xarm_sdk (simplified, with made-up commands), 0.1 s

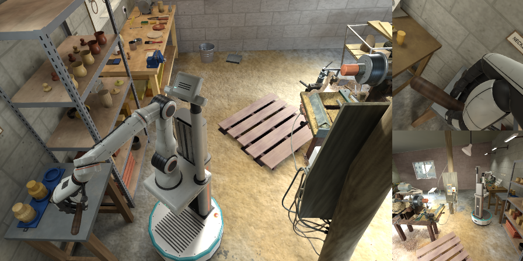R 529 -47 408, 2 1 -100, 77 -64 1, 26, tips 21 38 176, 30 86 178, 6 85 178, -18 81 173, -39 83 155. Base. Camera 511 708 1387, -49 -48 -72, -66 75 -5
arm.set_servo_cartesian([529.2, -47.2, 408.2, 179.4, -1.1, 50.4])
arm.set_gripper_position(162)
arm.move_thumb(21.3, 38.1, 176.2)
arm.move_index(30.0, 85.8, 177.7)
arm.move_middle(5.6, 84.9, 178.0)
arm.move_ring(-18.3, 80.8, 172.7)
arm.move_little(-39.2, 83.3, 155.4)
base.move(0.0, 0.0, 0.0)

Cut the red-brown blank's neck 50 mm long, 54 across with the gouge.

arm.set_servo_cartesian([529.3, -47.1, 408.6, 179.5, -1.1, 50.4])
arm.set_gripper_position(72)
arm.move_thumb(17.3, 65.1, 168.2)
arm.move_index(28.7, 72.0, 172.6)
arm.move_middle(6.3, 73.2, 172.3)
arm.move_ring(-17.6, 76.2, 170.8)
base.move(-30.6, -0.5, 6.4)
